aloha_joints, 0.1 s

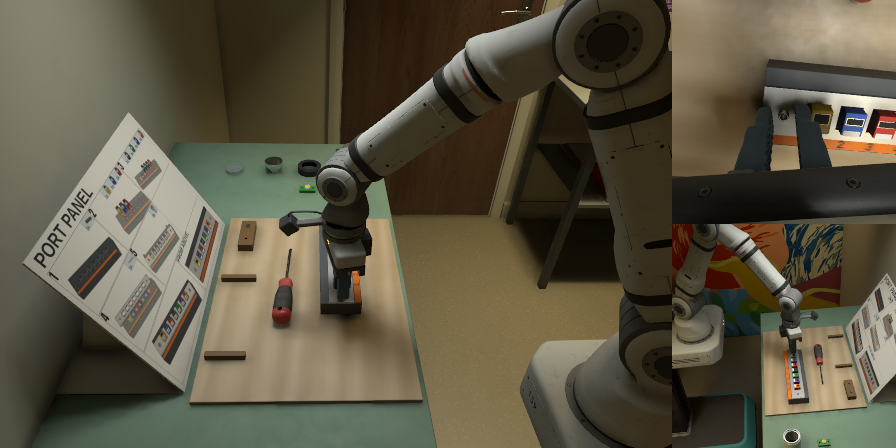R joints 28 23 115 0 42 -38, 469 -218 61, -1 0 -100, 17 -99 0, 17. Torso joints 461. Base. Camera 529 409 674, -6 -80 -60, -100 5 3
[0.488, 0.399, 2.013, -0.003, 0.737, -0.656, 0.16, 0.461, 0.000, 0.000, 0.000]

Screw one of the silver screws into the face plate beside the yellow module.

[0.488, 0.399, 2.014, -0.002, 0.737, -0.656, 0.21, 0.461, 0.000, 0.000, 0.000]
